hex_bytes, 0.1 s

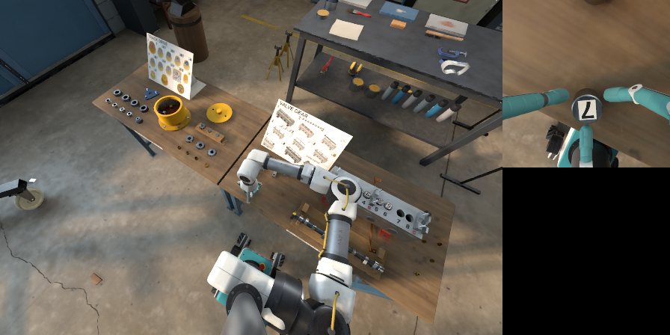R -12 987 324, 1 100 0, 83 0 -55, 45, tips 0 -29 199, 25 14 199, -25 14 200. Base. Camera 1013, 0 90 44, 100 0 0

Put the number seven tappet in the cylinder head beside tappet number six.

800800800800800800C8B80081F8007EB7F58008177F3800800800800
